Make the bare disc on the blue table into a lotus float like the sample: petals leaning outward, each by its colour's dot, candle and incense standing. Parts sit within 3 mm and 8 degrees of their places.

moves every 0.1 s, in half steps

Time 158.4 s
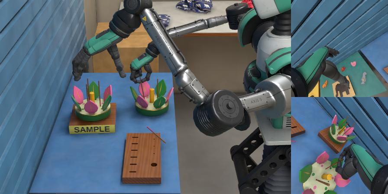C527 R491726711502600501403502476000t518537606i519552608m506545562r490543556l478542551e593655723 L467633539499600500600501497096t515512623i521394624m504394625r487393622l472396602e542642498

hold
hold
R512504502498500510500
R524510505496500520500
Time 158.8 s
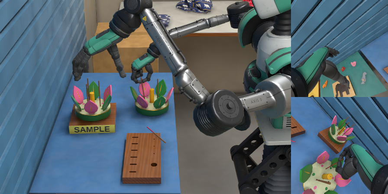C527 R492727711498600500403498476000t518537606i519552608m506545562r490543556l478542551e595654724 L467633539499600500600501497096t515512623i521394624m504394625r487393622l472396602e542642498

R521512506496500518500
R512512502
R504510501
R500508500
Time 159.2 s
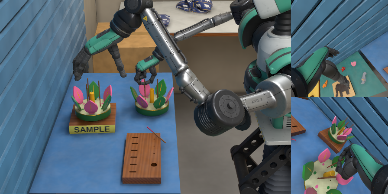C527 R494729712492600499403492476000t518537606i519552608m506545562r490543556l478542551e598650724 L468633539499600500600501497096t515512623i521394624m504394625r487393622l472396602e542642498

hold
R500502500500500502500
hold
hold
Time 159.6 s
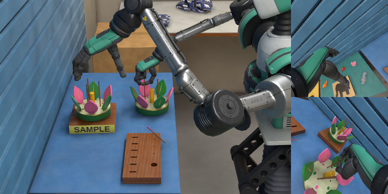C527 R494729712491600499403491476000t518537606i519552608m506545562r490543556l478542551e598650724 L467633539499600500600501497096t515512623i521394624m504394625r487393622l472396602e542642498

Rt500504498i501496497
Rt500501499i500498499
Rt500499500i500501500
Rt500499500
Rt501498500i500502500
Rt500497500i499503500
Rt500494500i499508500m500499502r500499501l500499501
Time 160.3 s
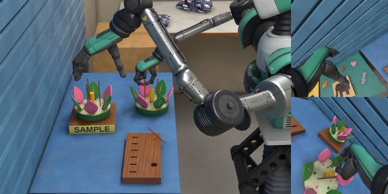C527 R494729712491600499403491476000t518535606i519555608m506545562r490543556l478542551e598650724 L467633539499600500600501497096t515512623i521394624m504394625r487393622l472396602e542642498

Rt500494501i499509500m500499505r500499502
Rt500497501i499506500m500499506r500498506l501498505
Rt500501500m500500506r500499504l501499504
R500496500t500501500m500500506r500498507l500500504
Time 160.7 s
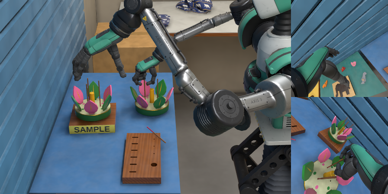C527 R494729712491600499403491476008t518530607i518563608m506544569r490541560l478540555e598650724 L467633539499600500600501497096t515512623i521394624m504394625r487393622l472396602e542642498

R500490500m500500502l500499504
R500482500m500500502r500499504l501499504
R500472500m500500502
R503462496500496498500r500500501
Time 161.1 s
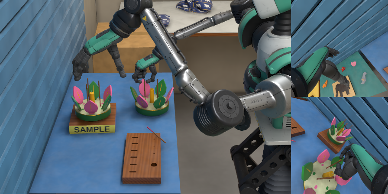C527 R494726712491600499403491476008t518531607i518563608m506544572r490540565l479539559e599648724 L467633539499600500600501497096t515512623i521394624m504394625r487393622l472396602e542642498

R508456481501480496500m500500502
R512454462501460496500
R518462442503440495500
R522474431506428493500
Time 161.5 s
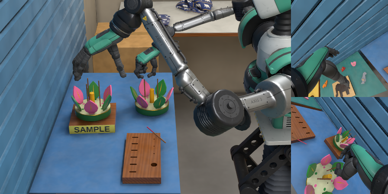C527 R497717705495600499413495452008t518531607i518563608m506544574r490540566l479539559e599646725 L467633539499600500600501497096t515512623i521394624m504394625r487393622l472396602e542642498

R523484427506420491500
R523496427506416491500
R522504431507414493500e450554486
R522508435509414496500e442546482
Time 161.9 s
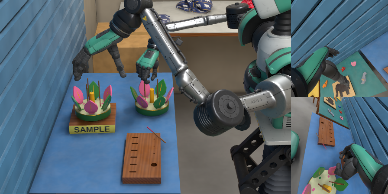C527 R501716690500600502455502411008t518531607i518563608m506544574r490540566l479539559e591656723 L467633539499600500600501497096t515512623i521394624m504394625r487393622l472396602e542642498

R521512439511416496500e439544477
R520516441511416498500e439548471
R520518443510416500500e441540470
R520520443510416500500
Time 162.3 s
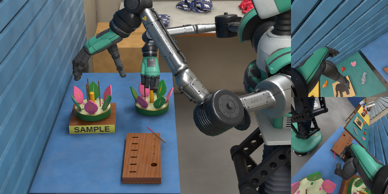C527 R505719678497600509515509401008t518531607i518563608m506544574r490540566l479539559e579664718 L467633539499600500600501497096t515512623i521394624m504394625r487393622l472396602e542642498

R521524445510416502500
R521526447509416504500
R521528449509416506500
R521528449509418506500
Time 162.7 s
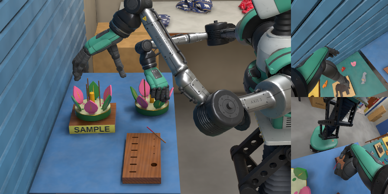C527 R509724667488599511569516429008t518531607i518563608m506544574r490540566l479539559e570671711 L467633539499600500600501497096t515512623i521394624m504394625r487393622l472396602e542642498

R521530449507418507500
R521532449507416507500
R521534447504416509500
R521536445502418511500
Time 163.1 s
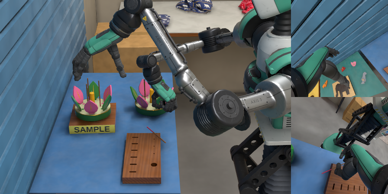C527 R513731656477597504596523482008t518531607i518563608m506544574r490540566l479539559e563675705 L467633539499600500600501497096t515512623i521394624m504394625r487393622l472396602e542642498

R522538441500420510500e479512475
R521540439500422508500
R514542444498432508500
R510544453497446505500
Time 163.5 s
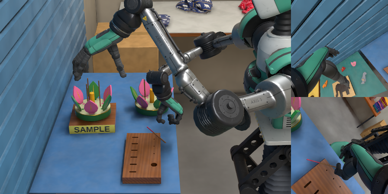C527 R516740643472596490589529536008t518531607i518563608m506544574r490540566l479539559e559678699 L467633539499600500600501497096t515512623i521394624m504394625r487393622l472396602e542642498

R502536470497466504500
R497526485500484502500
R497516495
R498508500
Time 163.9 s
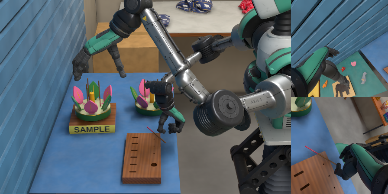C527 R516746638473595484581531549008t518531607i518563608m506544574r490540566l479539559e558681696 L467633539499600500600501497096t515512623i521394624m504394625r487393622l472396602e542642498

hold
R500500500
hold
hold
R495520495
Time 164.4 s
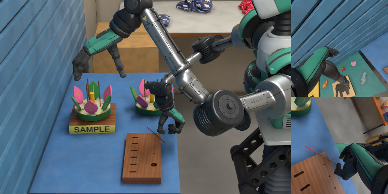C527 R516746638473595485581531549008t518531607i518563608m506544574r490540566l479539559e558681696 L467633539499600500600501497096t515512623i521394624m504394625r487393622l472396602e542642498

R490540490
R488544489498500498500
R489534494
R495520495
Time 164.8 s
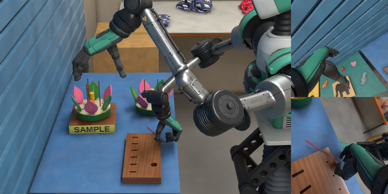C527 R514755636474595484582530549008t518531607i518563608m506544574r490540566l479539559e556684692 L467633539499600500600501497096t515512623i521394624m504394625r487393622l472396602e542642498

R498508498
R500502500
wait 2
R500504500
hold
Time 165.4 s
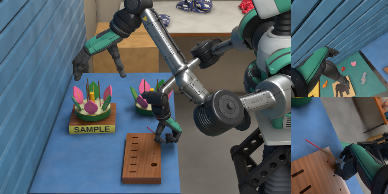C527 R514755636474595484582531549007t518531606i518563608m506544574r490540566l479539559e556684692 L467633539499600500600501497096t515512623i521394624m504394625r487393622l472396602e542642498

hold
Rt500502501i501497500
Rt500504501i501495500
Ri501495500
Rt500503501i500495500
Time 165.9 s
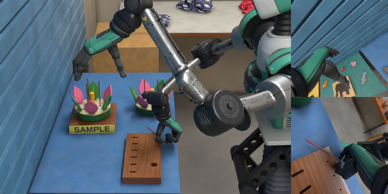C527 R514755636474595484582531549002t517534606i519558608m506544574r490540566l479539559e556684692 L467633539499600500600501497096t515512623i521394624m504394625r487393622l472396602e542642498

Ri500495500
Rt500502500i500495499
Rt501502500i501495499
Rt500503500
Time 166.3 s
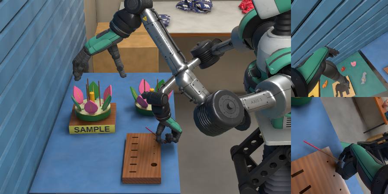C527 R514755636474595484582531549000t517536606i519553608m506544574r490540566l479539559e556684692 L467633539499600500600501497096t515512623i521394624m504394625r487393622l472396602e542642498

Rt500499500i500499499
Rt500501499i500498498m500500499r500500499l500500499
Rt501503498i501496497m500500497r500500497l500500497
Rt501505498i501495497
